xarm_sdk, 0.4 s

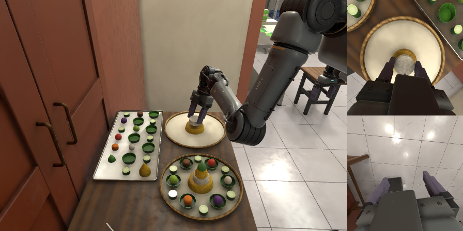R 418 -348 851, 0 0 -100, 0 -100 0, 94. L 351 407 872, -13 32 -94, 93 37 0, 54. Base. Camera -469 709 1462, 81 -20 -55, -24 -97 0
right.set_servo_cartesian([418.1, -348.4, 851.0, 180.0, 0.0, 0.0])
right.set_gripper_position(850)
left.set_servo_cartesian([350.9, 407.4, 871.8, -179.9, -20.1, 111.9])
left.set_gripper_position(492)
base.move(0.0, 0.0, 0.0)

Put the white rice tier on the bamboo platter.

left.set_servo_cartesian([351.3, 406.5, 859.9, -180.0, -20.1, 111.9])
left.set_gripper_position(537)
